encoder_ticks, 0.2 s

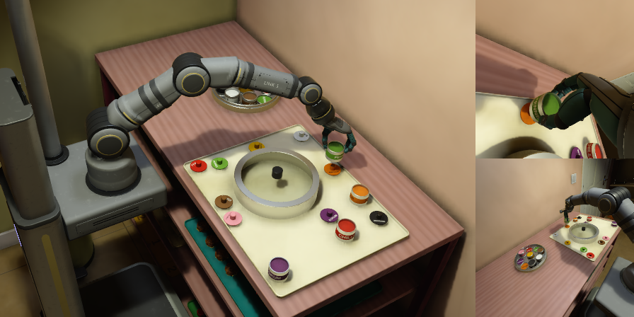R joints 14 48 -7 61 -10 36 25, 646 -218 98, -1 0 -100, 81 -59 -1, 44, tips 12 12 104, 18 68 105, 3 69 105. Torso joints 525. Base. Camera -244 -1098 1141, 40 62 -67, 86 -50 5
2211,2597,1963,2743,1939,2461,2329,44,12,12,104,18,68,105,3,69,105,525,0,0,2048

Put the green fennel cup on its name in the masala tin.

2103,2551,1919,2818,1906,2458,2430,30,13,16,104,18,65,105,3,68,105,525,0,0,2048
